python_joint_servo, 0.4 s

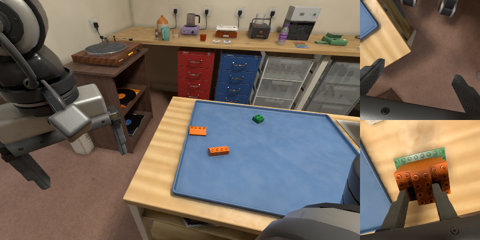R joints 72 133 -94 59 -70 82 -25, -75 -735 904, 0 1 -100, -77 -64 0, 39. L joints 98 13 -76 105 -78 103 -86, 342 -9 997, 0 0 -100, 0 100 0, 110. Torso joints 339. Base. Camera 112 -47 1224, 65 -43 -62, -55 -84 0
right.servo_j([1.254, 2.315, -1.648, 1.034, -1.226, 1.425, -0.444])
right.gripper.move(0.039)
left.servo_j([1.710, 0.232, -1.334, 1.829, -1.367, 1.793, -1.506])
left.gripper.move(0.110)
torso.move(0.339)
base.move(0.000, 0.000, 0.000)

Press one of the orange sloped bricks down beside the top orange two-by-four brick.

right.servo_j([1.215, 2.402, -1.558, 1.404, -1.270, 1.390, -0.365])
left.servo_j([1.709, 0.232, -1.335, 1.830, -1.368, 1.792, -1.505])
